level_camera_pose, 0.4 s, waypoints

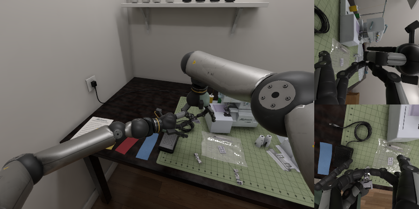R 174 418 534, 7 99 14, 100 -7 2, 11, tips 0 -16 129, 23 79 145, 0 13 132, -23 77 145. L 144 410 507, 92 12 38, 17 -98 -11, 3, tips 0 12 145, 23 -92 138, 0 -9 147, -23 -91 138. Camera 594, 0 55 84, 100 0 0
R543604383507599514600493502011t500500500i500500500m500500500r500500500 L536603377592512538517402489003t500500500i500500500m500500500r500500500

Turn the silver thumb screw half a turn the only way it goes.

R543605383507599514600493502000t500511493m500480486r500501500 L536603377592504540517407469000t500496499i500497498m500507497r500502501
